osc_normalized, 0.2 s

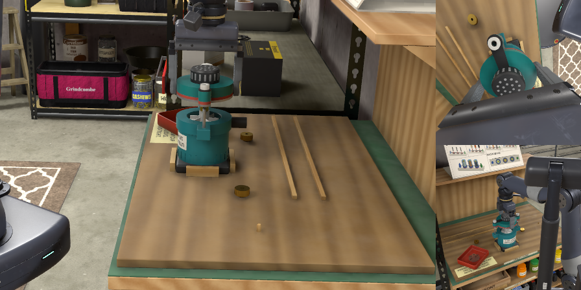R 353 329 168, 0 -1 -100, -84 -55 0, 104. Camera 1040 -715 525, -50 79 -35, 84 54 3

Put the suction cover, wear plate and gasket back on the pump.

[0.000, 0.002, -0.027, 0.000, 0.000, 0.000, -0.64]
